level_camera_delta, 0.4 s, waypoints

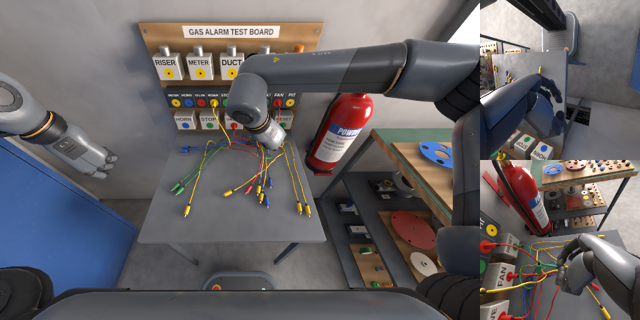R 80 346 396, -15 74 66, 84 45 -30, 0, tips 16 42 106, 24 48 108, 6 45 64, -14 43 56. L -372 326 279, -30 72 62, -63 -64 44, 7, tips 17 -30 107, 25 -63 108, 6 -44 75, -13 -40 67. Base. Head 0 50. Camera 1281, 0 76 65, 100 0 0

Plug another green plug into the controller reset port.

R494505474499471490500t504513492i499488491m500500500r500500500 L500500500500500500501t500501500i500500500m500500500r500500500
